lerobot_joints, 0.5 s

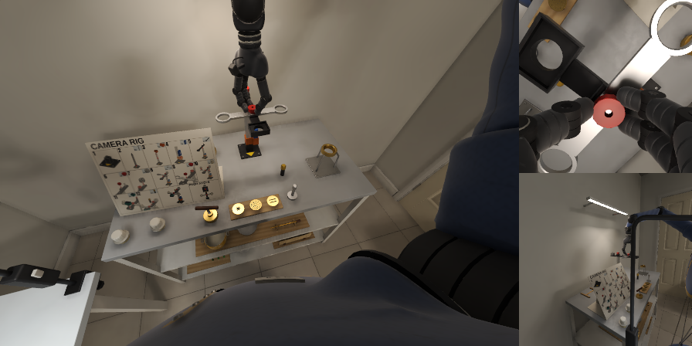R joints 132 30 -118 114 -72 31 132, 674 -120 332, 0 -1 -100, 79 62 -1, 22, tips 0 -22 177, 15 20 178, -15 24 178. Torso joints 631. Base. Camera 130 -22 660, 61 -13 -78, -22 -98 0
{"j1.pos": 132.0, "j2.pos": 29.7, "j3.pos": -117.5, "j4.pos": 114.2, "j5.pos": -71.6, "j6.pos": 30.6, "j7.pos": 132.5, "grip.pos": 15, "thumb_x.pos": 0.0, "thumb_y.pos": -22.4, "thumb_z.pos": 176.7, "index_x.pos": 15.2, "index_y.pos": 20.4, "index_z.pos": 178.4, "middle_x.pos": -15.2, "middle_y.pos": 24.0, "middle_z.pos": 178.0, "t1.pos": 631.0, "forward.pos": 0.0, "left.pos": 0.0, "turn_left.pos": 0.0}

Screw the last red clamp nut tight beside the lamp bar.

{"j1.pos": 134.5, "j2.pos": 28.4, "j3.pos": -121.4, "j4.pos": 114.1, "j5.pos": -68.1, "j6.pos": 31.8, "j7.pos": 83.6, "grip.pos": 23, "thumb_x.pos": 0.0, "thumb_y.pos": -30.1, "thumb_z.pos": 176.8, "index_x.pos": 15.2, "index_y.pos": 26.9, "index_z.pos": 178.3, "middle_x.pos": -15.2, "middle_y.pos": 27.7, "middle_z.pos": 178.0, "t1.pos": 630.7, "forward.pos": -0.1, "left.pos": 0.0, "turn_left.pos": 0.0}
